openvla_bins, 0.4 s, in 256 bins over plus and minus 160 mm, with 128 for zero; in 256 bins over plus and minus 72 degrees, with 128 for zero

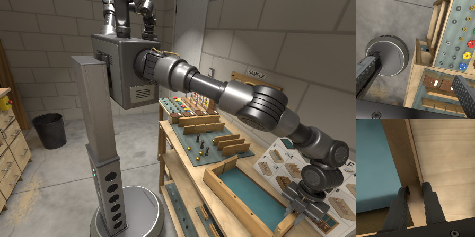R 404 352 579, -9 88 47, 53 44 -73, 21. L -224 -528 1268, -9 88 47, 93 -9 34, 110. Base. Camera 1519, 8 -88 -47

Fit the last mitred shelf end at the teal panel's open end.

127 152 141 128 128 128 0 128 128 128 128 128 128 255 128 128 128
